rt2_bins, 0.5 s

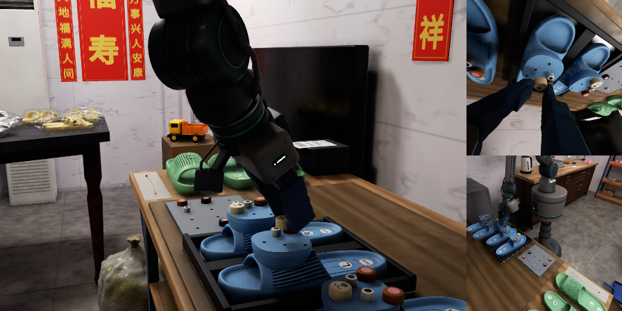R 492 285 125, 35 47 -81, -58 79 21, 20. Camera 489 -287 322, -11 97 -22, 99 11 0

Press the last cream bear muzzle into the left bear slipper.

0 108 124 118 128 129 125 210
